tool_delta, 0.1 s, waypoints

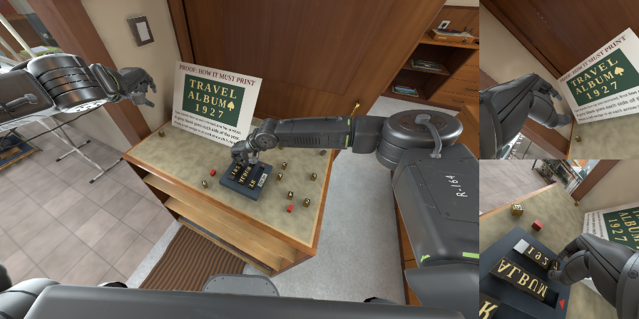R 1 485 396, 3 100 -1, -85 3 52, 9, tips 14 24 104, 14 53 106, 6 38 53, -9 36 47, -18 35 43. L -243 227 422, 3 88 47, -4 47 -88, 20, tips 12 -17 105, 12 -61 106, 5 -37 62, -8 -34 55, -18 -33 50. Base. Camera 541, 0 76 65, 100 0 0

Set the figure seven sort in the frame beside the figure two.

R503499504496500500491t502514496i501486495m500500500r500500500l500500500 L500500500500501500499t500500500i500500500m500500499r500499498l500500500 B500500500
